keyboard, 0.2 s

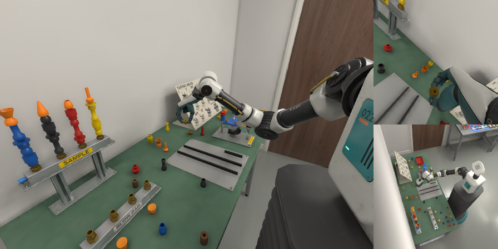R -10 349 747, 1 100 -1, -91 1 41, 21, tips 15 29 124, 24 65 125, 7 66 125, -10 41 56, -22 41 51. Base. Camera 510, -1 44 90, 100 1 0

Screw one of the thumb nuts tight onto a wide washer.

> d15 r11 w13 q1 x15 thumb 1 1 0 ring 0 2 -1
